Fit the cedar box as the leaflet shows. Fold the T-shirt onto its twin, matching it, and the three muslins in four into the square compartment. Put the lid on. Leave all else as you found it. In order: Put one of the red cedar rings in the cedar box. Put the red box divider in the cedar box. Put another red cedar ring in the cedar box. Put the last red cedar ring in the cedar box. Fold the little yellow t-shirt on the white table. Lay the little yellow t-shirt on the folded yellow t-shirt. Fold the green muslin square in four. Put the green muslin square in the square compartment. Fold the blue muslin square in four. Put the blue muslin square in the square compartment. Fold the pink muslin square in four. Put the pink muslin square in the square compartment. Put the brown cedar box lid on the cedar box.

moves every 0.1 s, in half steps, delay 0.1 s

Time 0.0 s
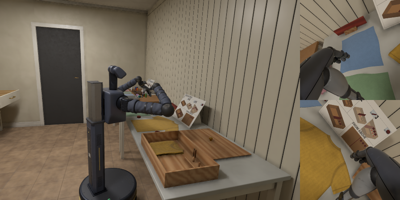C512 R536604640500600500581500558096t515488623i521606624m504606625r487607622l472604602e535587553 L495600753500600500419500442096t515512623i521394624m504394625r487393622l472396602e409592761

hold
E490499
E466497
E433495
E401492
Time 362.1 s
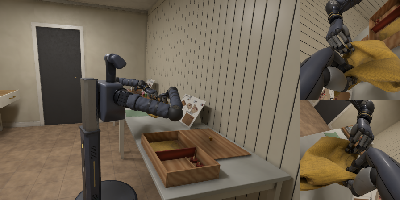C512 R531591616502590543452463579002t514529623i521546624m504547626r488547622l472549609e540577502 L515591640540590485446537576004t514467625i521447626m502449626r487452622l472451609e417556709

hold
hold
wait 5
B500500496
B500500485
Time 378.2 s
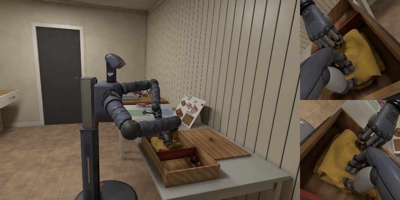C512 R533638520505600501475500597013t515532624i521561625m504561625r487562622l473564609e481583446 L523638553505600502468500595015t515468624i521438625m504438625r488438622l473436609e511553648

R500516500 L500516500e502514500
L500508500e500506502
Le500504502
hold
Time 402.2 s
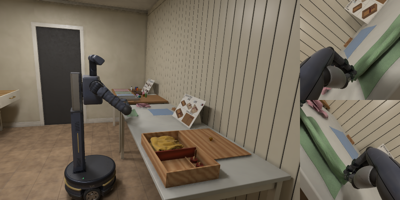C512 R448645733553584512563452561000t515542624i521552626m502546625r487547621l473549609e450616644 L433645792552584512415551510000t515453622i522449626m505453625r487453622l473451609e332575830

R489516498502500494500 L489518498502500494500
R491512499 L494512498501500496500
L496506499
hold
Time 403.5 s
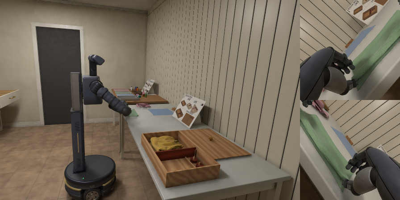C512 R446648733556582513561449560030t515525624i521570625m504569625r488565622l472570609e449617644 L431648792556582513417555511027t515474624i522432626m504435625r488435622l472430609e332576830

Ri500498500 Lm500497500
hold
hold
hold
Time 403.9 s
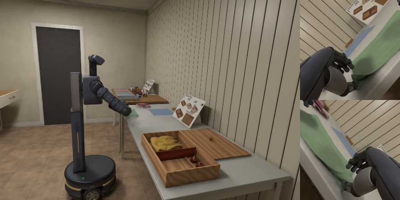C512 R446648733556582513561449560029t515525624i521569625m504569625r488569622l472571609e449617644 L431648792556582513417555511029t515475624i521432626m504432625r488431622l472429609e332576830

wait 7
Le495508497
hold
L500500500e489512495
Le487514494
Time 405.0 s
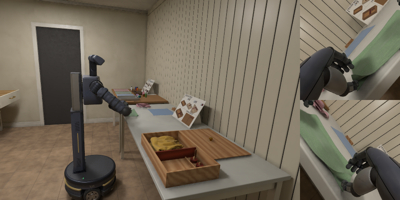C512 R446648733556582513561449560029t515525624i521569625m504569625r488569622l472571609e449617644 L431649792556582513417555511029t515475624i521432626m504432625r488431622l472429609e332577830

hold
Le491508496
hold
Le492512494
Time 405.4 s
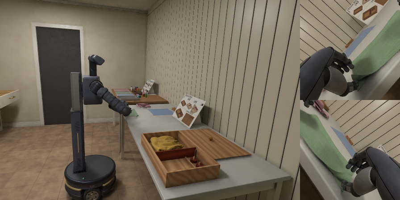C512 R446648733556582513561449560029t515525624i521569625m504569625r488569622l472571609e449617644 L431649792556582513417555511029t515475624i521432626m504432625r488431622l472429609e329580828

hold
Le489510495
Le486514493
hold
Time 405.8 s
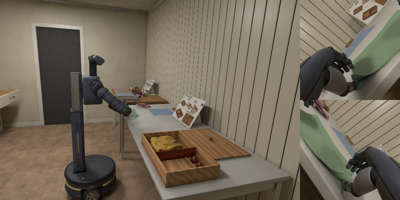C512 R446648733556582513561449560029t515525624i521569625m504569625r488569622l472571609e449617644 L431648792556582513417555511029t515475624i521432626m504432625r488431622l472429609e327581828

Le487512494
R496500499 L498498499
R489498498 L492500497
R483496496 L488496497
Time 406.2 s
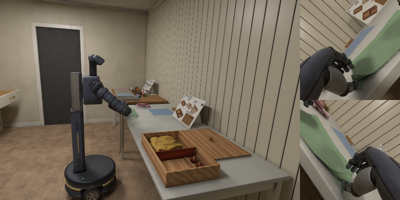C512 R445648733556582513561449560029t515525624i521569625m504569625r488569622l472571609e449617645 L431649792556582513417555511029t515475624i521432626m504432625r488431622l472429609e324584827

R480494494 L482496495
R483486489498494503500 L480492494
R490476486497486508500 L480490494499502502500
R508468484497480512500 L488480499498508506500
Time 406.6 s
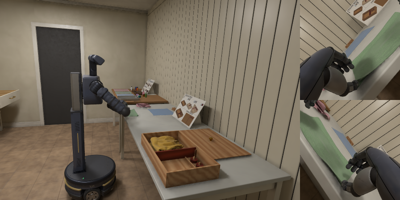C512 R441646731554583514560450563029t515525624i521569625m504569625r488569622l472571609e450617642 L427647790556582512417555511029t515475624i521432626m504432625r488431622l472429609e323579827

R523462484496476514500e538442443 L501468506497516508500
R530460484496472517500e539428435 L511458509495520511500
R532460485496472517500 L514456512496520514500
R532460485496472517500 L517454511496522514500
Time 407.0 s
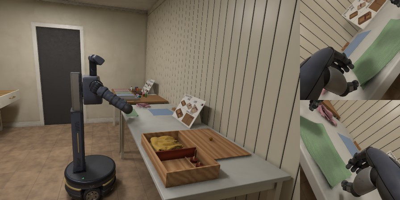C512 R445639728543588520553458573029t515525624i521569625m504569625r488569622l472571609e456606633 L427641791552585505415550518029t515475624i521432626m504432625r488431622l472429609e323569828

R530460487496472517500 L517456514496522514500
R530460487496472517500 L516456516496522514500
R530460487495472518500 L518454512494522513500
R533460486495472518500 L519454511494522513500
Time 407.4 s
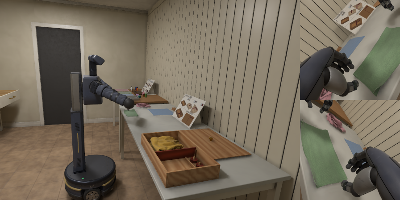C512 R452629725525594524539467586029t515525624i521569625m504569625r488569622l472571609e460586615 L430630794541591493415541533029t515475624i521432626m504432625r488431622l472429609e326556828

R533462486496472517500e499416461 L519456511495522511500
R525468488497476515500 L518462509496518509500
R517474492499484512500 L512472508497512508500
R509484497500492507500 L505484503498506503500
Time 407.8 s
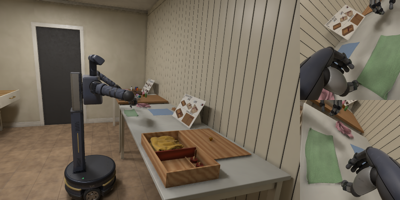C512 R457622722510596525526473593029t515525624i521569625m504569625r488569622l472571609e460573609 L434622796532594485417535543029t515475624i521432626m504432625r488431622l472429609e332547828

hold
L500500500500500500500
hold
hold
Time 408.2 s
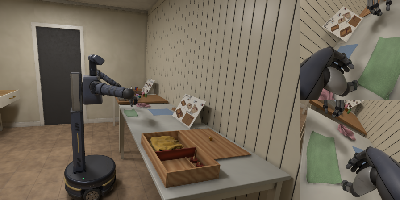C512 R458620722506597525524474594029t515525624i521569625m504569625r488569622l472571609e459570608 L434620796530594483418534545029t515475624i521432626m504432625r488431622l472429609e333545828

L503500499
R499500497 L504498498500502500500 B500500503
R501500496 L502498497 B500500505
R502500494 L502500497 B500500508
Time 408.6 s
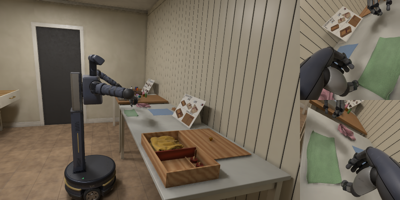C512 R458620722506597525524474594029t515525624i521569625m504569625r488569622l472571609e460570608 L434620796530594483418534546029t515475624i521432626m504432625r488431622l472429609e333545828

R502500494500502500500 L506500494500502500500 B500500510
R502500489500504500500 L510500492 B500500513
R505500486500504500500 L514502490500504500500 B500500515
R504500483500504500500 L516500487500504500500 B500500516
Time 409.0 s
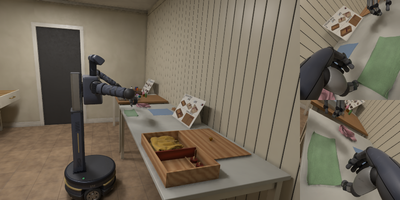C512 R458620724506597525522474594029t515525624i521569625m504569625r488569622l472571609e462570610 L432620798530594484417534544029t515475624i521432626m504432625r488431622l472429609e331545828

R505500479500506500500 L519500484500504500500 B500500517
R508500476500506500500 L523500482500506500500 B500500519
R507498475500506500500 L525500481500508500500 B500500521
R507500472500506500500 L526498480498508499500 B500500521
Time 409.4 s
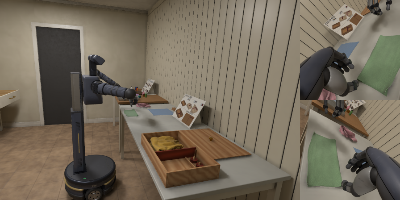C512 R457620725506597525521474594029t515525624i521569625m504569625r488569622l472571609e463570611 L431621798530594484416534543029t515475624i521432626m504432625r488431622l472429609e330544828

R509500471500508500500 L529498477498508499500 B500500522
R510500469500508500500 L531500476500508500500 B500500523
R509500468500508500500 L532500475501508499500 B500500523
R508500467500510500500 L533500476501508499500 B500500523
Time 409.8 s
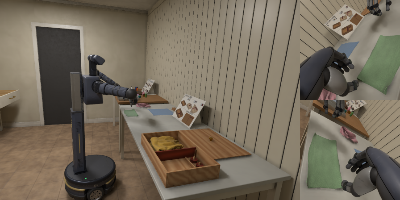C512 R457620726505596526520474594029t515525624i521569625m504569625r488569622l472571609e466570612 L430620799530594484416534543029t515475624i521432626m504432625r488431622l472429609e329544827

R509500467500510500500 L532500475500508500500e537506505 B500500523
R510500467500508500500 L532500473500508500500 B500500522
R510500468500508500500 L533500476500508500500 B500500521
R509500466500508500500 L533498477499510499500 B500500521
